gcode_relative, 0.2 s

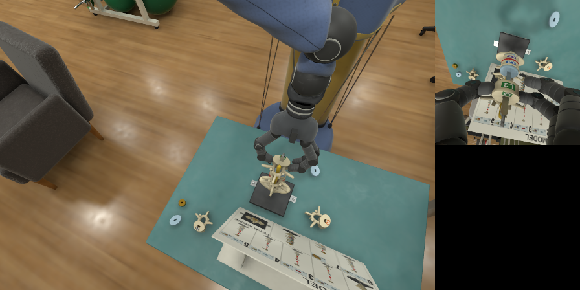R 637 144 245, 35 5 -94, -33 94 -7, 45, tips 0 -34 160, 15 39 163, -15 28 160. Base. Camera 927 216 871, -34 -36 -87, -57 81 -11

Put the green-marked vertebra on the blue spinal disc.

G91 G1 X1.3 Y0.1 Z-11.7 A1.0 B-5.7 C-0.5 S30.7
